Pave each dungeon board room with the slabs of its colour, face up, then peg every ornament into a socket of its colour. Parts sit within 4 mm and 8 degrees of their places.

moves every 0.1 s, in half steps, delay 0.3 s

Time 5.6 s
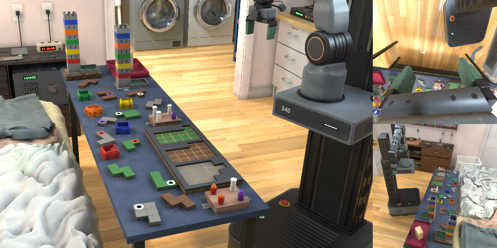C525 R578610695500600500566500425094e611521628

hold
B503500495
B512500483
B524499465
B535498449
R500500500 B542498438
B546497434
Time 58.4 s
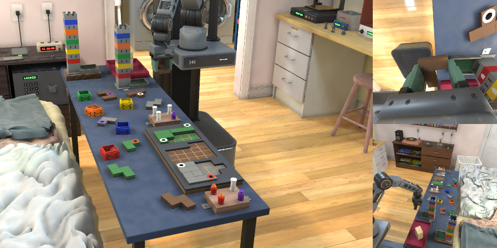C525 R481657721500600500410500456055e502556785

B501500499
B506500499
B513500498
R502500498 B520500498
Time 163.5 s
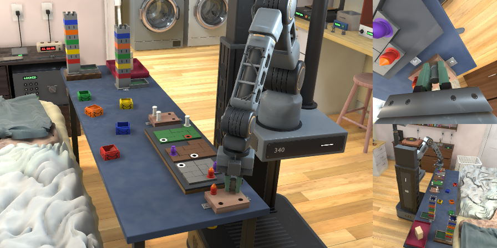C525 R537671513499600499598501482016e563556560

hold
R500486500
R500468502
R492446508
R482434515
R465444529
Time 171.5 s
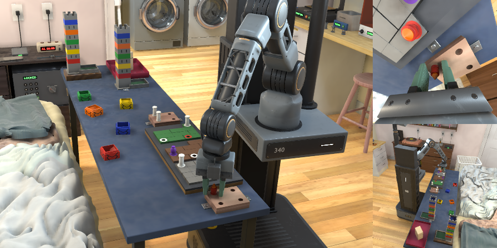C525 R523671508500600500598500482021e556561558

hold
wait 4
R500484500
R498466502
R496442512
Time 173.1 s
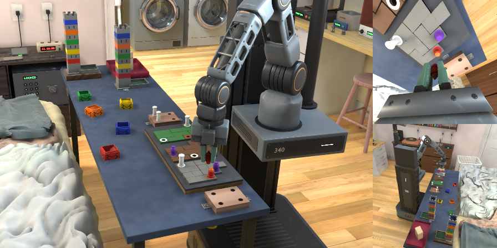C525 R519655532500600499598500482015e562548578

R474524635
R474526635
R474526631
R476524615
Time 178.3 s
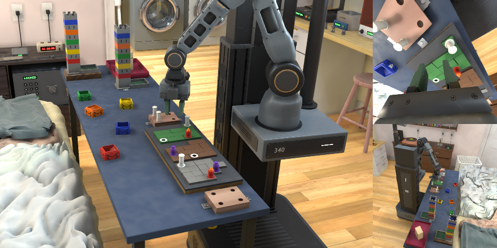C525 R492658614500600499598500482035e550549607

R464520555
R477524535
R488526514
R496526504
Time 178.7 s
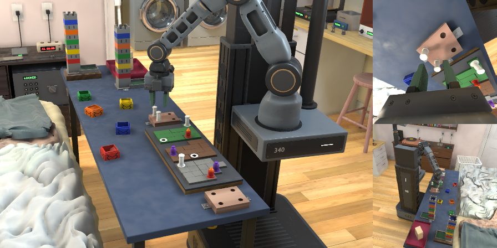C525 R480659632500600499598500482035e541555615

R500526500
R500526498
R500524498
R500522500
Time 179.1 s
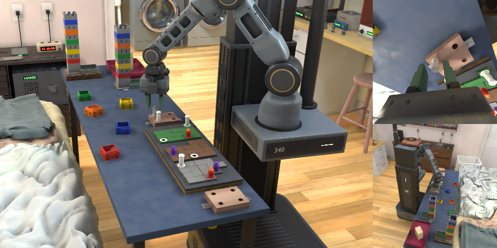C525 R478665636499600500598500482035e537558617

R500516500
R500510500
hold
hold
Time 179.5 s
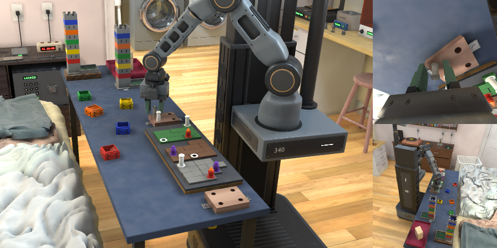C525 R478670635500600500598500482035e535560617

R500500500
hold
hold
R500500500500500500465
R500500498
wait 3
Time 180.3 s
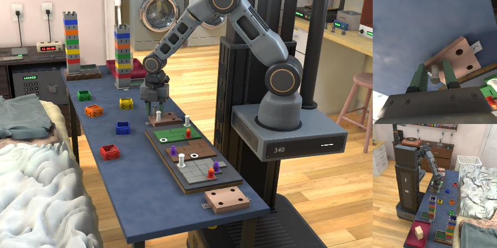C525 R478671635499600500598501482035e534560617

hold
hold
hold
hold
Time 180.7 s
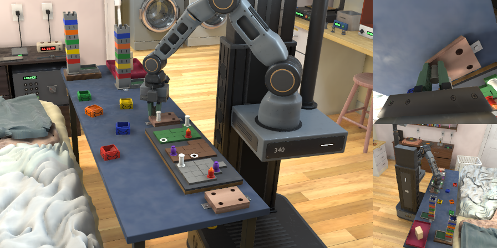C525 R478671635499600500598501482015e534560617

hold
R500484500
R500464498
R502442492
R505432482
R509446458
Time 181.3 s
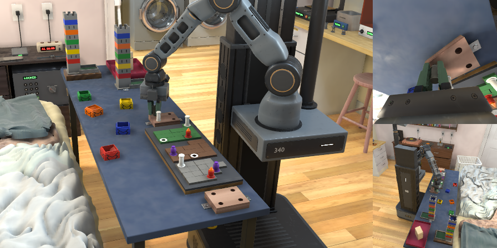C525 R478667635499600500598501482015e536559617

R512472430
R519498399
R524512381
R526522369
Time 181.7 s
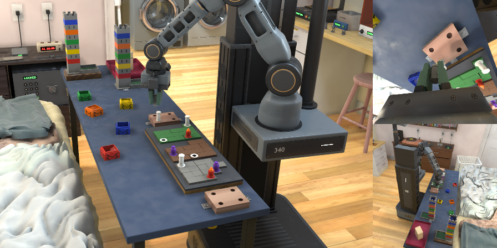C525 R480657626499600500598501482015e543553611

R526528369
R522530383
R519530401
R512522432
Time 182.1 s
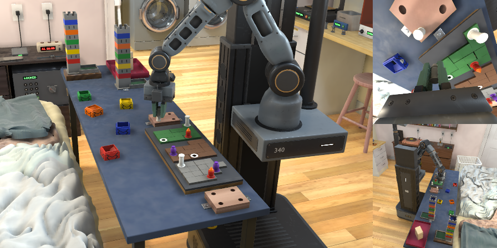C525 R485660600499600500598501482015e545551601

R509514458
R503506482
R502504494
hold
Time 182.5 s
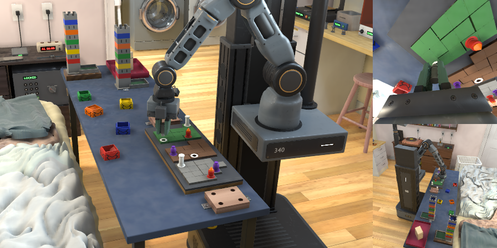C525 R487665584499600500598501482015e543553594

R500500500
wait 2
R500504500
R500508498
R500510498
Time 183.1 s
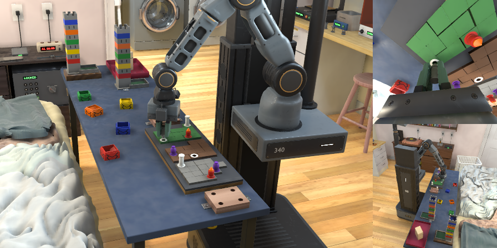C525 R488666583499600500598501482015e543553594

R500510500
R500510500
R500512500
R500516500
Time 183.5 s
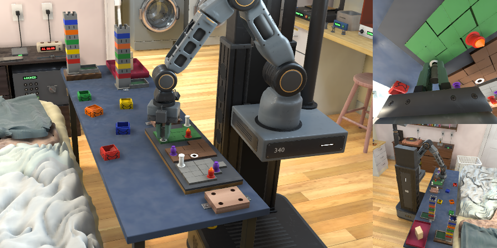C525 R488668583499600500598501482015e542554593

R500520500
R500524500
R500528500
R500530500
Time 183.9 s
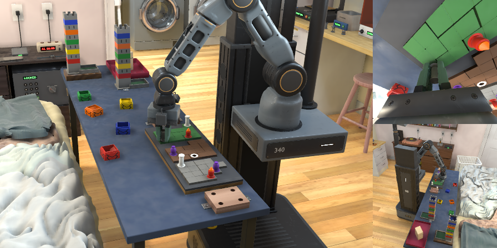C525 R488670583499600500598501482015e540555593

R500528500
R500518500
R500508500
R500504500
hold
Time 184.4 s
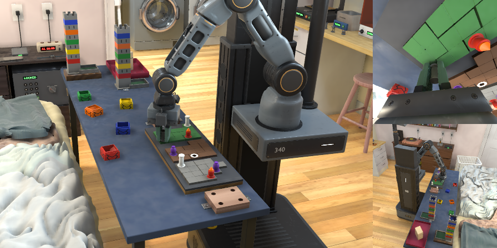C525 R488670583499600500598500482015e540555593

hold
R500502500
R500500500500500500515
R500498500
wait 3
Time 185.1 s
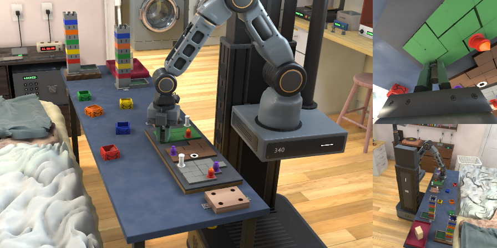C525 R488670583500600500598500482015e541554593

hold
hold
hold
R500486500
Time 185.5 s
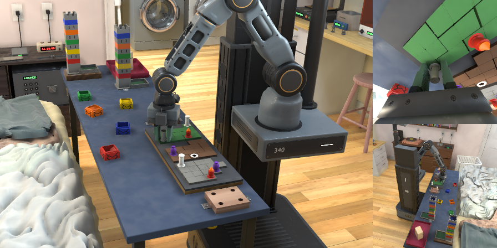C525 R488669583499600500598500482030e541554593

R500468500
R500452500
R500448502
R498462510
R497482526500500500505
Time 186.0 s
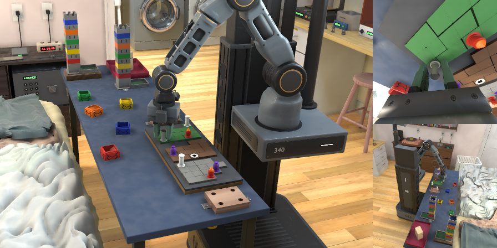C525 R488665583499600500598501482030e545552594

R492496550
R488500576
R485500603
R482502619
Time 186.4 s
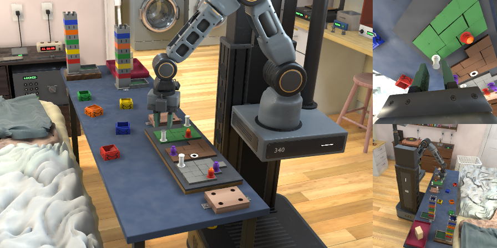C525 R487658587499600500598501482031e548550597

R482504617
R485508603
R491514576502500500500
R494522552
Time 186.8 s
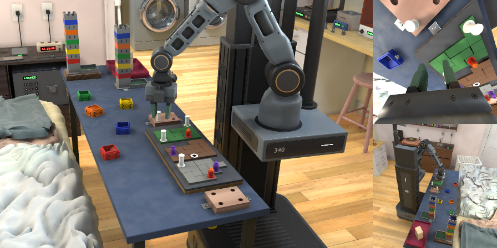C525 R484658609499600499598500482035e545551606

R497526526
R498526508
R500526500
R500526500
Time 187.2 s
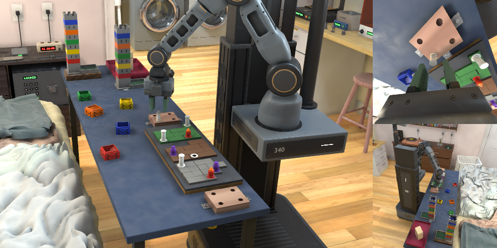C525 R482662624500600500598500482035e541554611

R500524500
R500522500
R500518500
R500512500
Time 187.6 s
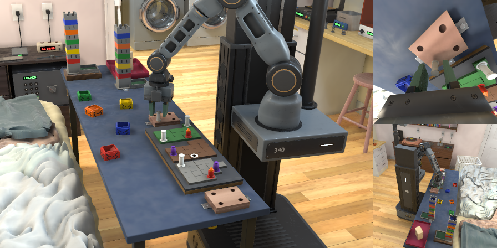C525 R482667624500600500598500482035e538556612

hold
hold
hold
hold
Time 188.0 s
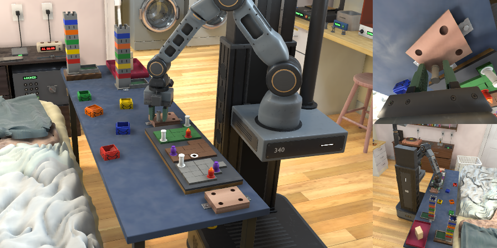C525 R482671624500600500598500482035e537558612

hold
R500500498500500500465
hold
R500498498
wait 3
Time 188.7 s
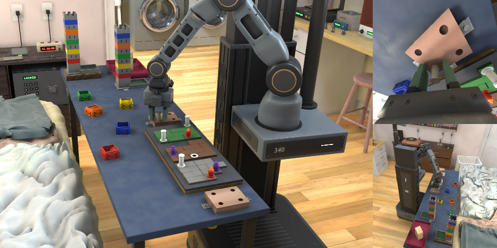C525 R482671624500600500598500482030e537557612

hold
hold
hold
R500488500
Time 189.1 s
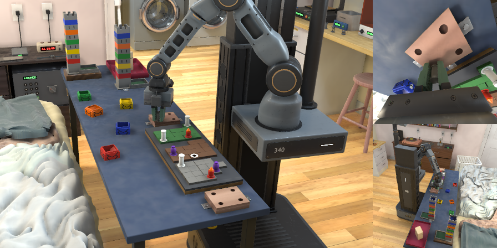C525 R482670624499600500598501482015e537557612

R502472498
R504454492
R507444482
R519454461
R528474441
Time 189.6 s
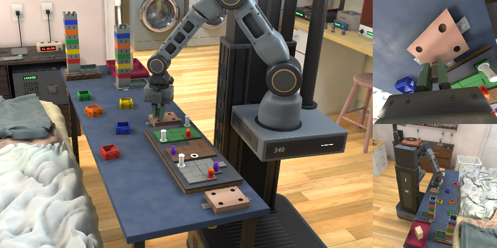C525 R482665623499600500598501482015e540555611

R537490419
R543498403
R550500392
R550504388
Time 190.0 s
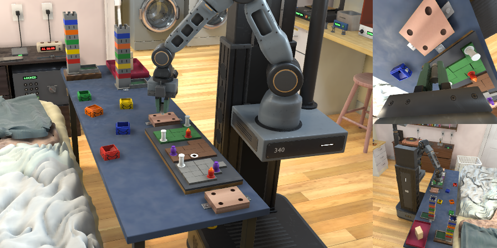C525 R488658611499600500598501482015e548549605

R552508386
R552514386
R552518388
R549520392
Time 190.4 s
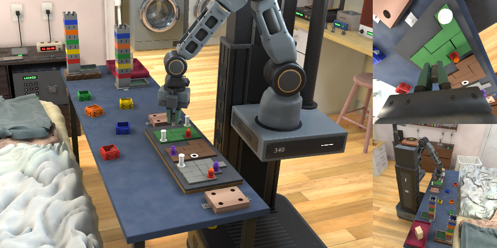C525 R498659588499600501598501482015e554547597

R543520407
R534518425
R522514449
R513510468
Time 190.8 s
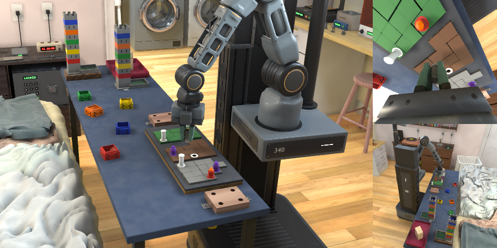C525 R508663566499600501598501482015e556547588

R505504484
hold
hold
hold
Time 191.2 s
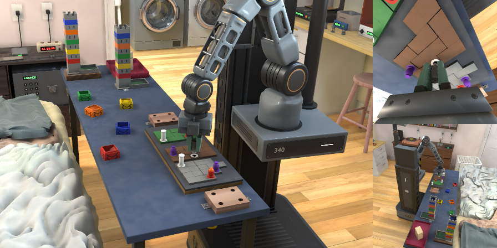C525 R512665558499600500598501482015e556548584

hold
R500504502
R500508502
R500510500
R500510500
R500510500
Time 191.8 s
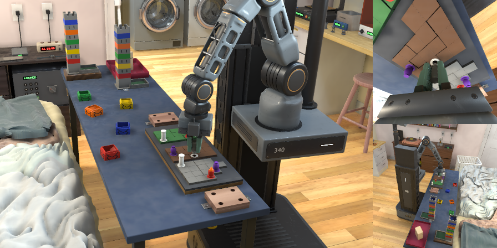C525 R512666558500600500598500482015e555548584

R500512500
R500516500
R500520500
R498524500
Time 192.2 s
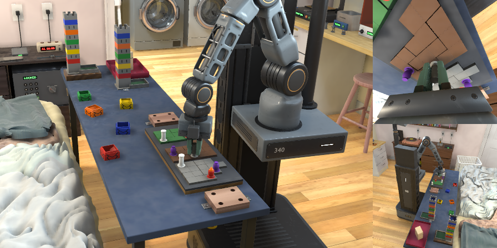C525 R512668558500600500598500482015e554549583

R498528500
R500530500
R500528500
R500518500
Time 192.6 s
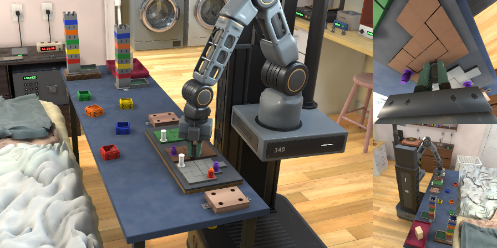C525 R512669558499600500598501482015e553550582

R498506500
R498504500
hold
R500504500
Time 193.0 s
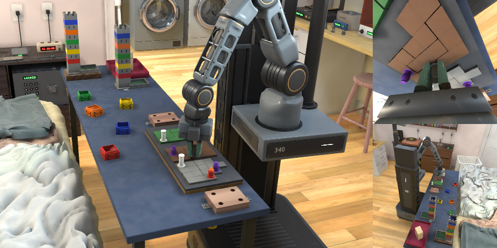C525 R512669558499600500598501482015e553550583

hold
hold
R500502500
R500498500500500500515
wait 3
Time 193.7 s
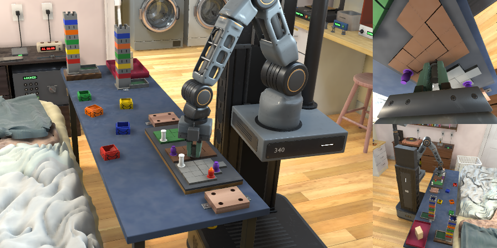C525 R512669558499600500598500482015e553550583

hold
hold
hold
hold
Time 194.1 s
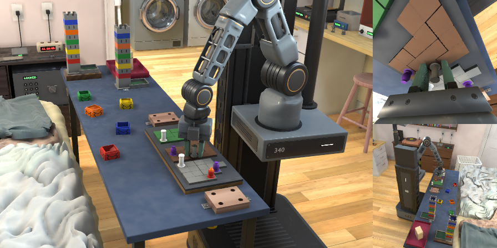C525 R512669558499600500598500482030e553550583

R500484500
R500464500
R500438500
R502420504
R509408520
R517408537500500498540
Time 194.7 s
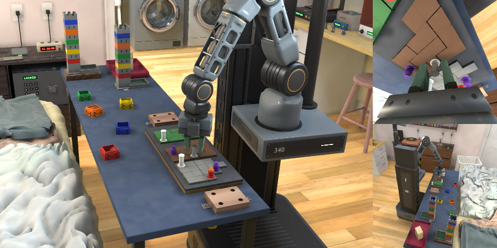C525 R512662558499600500598501482030e558547586

R528416557500500498540
R532430567500500500540
R526460555502500500540
R517488537502500500540
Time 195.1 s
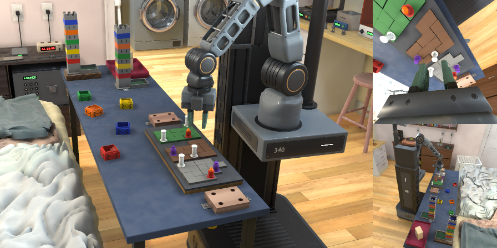C525 R515643565500600499598500482035e575541597

R509502518502500498540
R504502506500500500532
R500500500500500500500
hold
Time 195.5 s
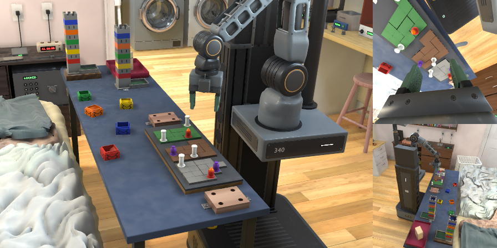C525 R520637574500600500598500482071e584541602

hold
hold
hold
hold
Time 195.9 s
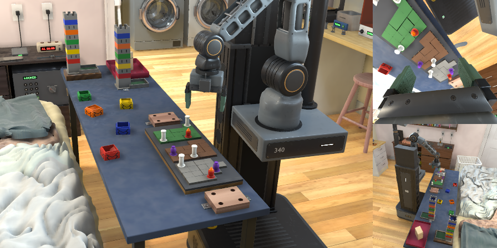C525 R520637574500600500598500482094e584541602

hold
hold
hold
hold
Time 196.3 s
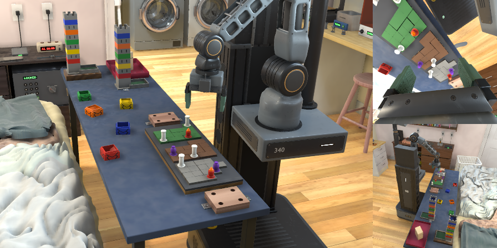C525 R520637574500600500598500482094e584541602

hold
hold
hold
hold
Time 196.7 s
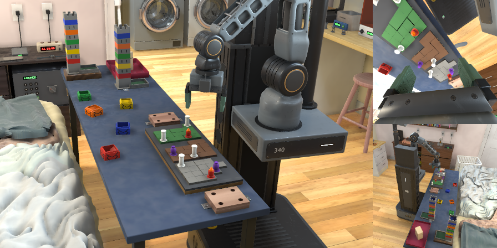C525 R520637574500600500598500482094e584541602

done
